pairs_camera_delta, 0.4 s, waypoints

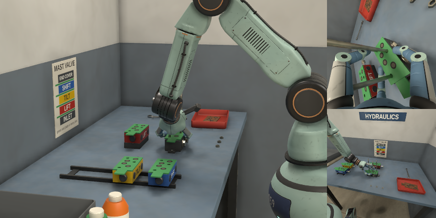R 43 70 1710, 13 32 94, -10 95 -31, 59, tips 0 -37 147, 33 18 147, -33 18 147. Base. Camera 505, 0 -98 -22

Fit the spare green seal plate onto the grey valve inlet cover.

position x=+0 y=+2 z=+0 rotation rx=-0.1 ry=-0.1 rz=+0.0 grip=-14 thumb thumb_x=+0 thumb_y=-6 thumb_z=+0 index index_x=-23 index_y=-1 index_z=-7 middle middle_x=+22 middle_y=-1 middle_z=-7 | base forward=+0 left=+0 turn_left=+0.0
